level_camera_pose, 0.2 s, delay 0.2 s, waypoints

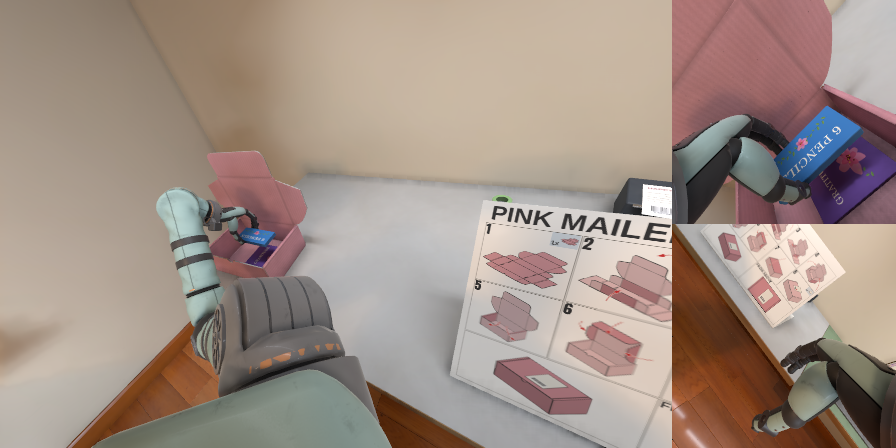R 394 353 -313, 0 100 0, 36 0 93, 66, tips 13 0 104, 18 78 106, 3 79 105. L -352 387 524, 1 100 2, -43 2 -90, 45, tips 12 -8 104, 18 -65 105, 4 -66 105. Base. Head 71 34. Camera 496, -15 61 78, 97 23 0
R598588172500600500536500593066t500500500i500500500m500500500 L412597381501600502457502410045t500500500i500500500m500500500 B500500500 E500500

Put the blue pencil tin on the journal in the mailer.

R598588172501600499536500593066 L413611382501600502457502410030t501479497i499513498m500506499 E499500
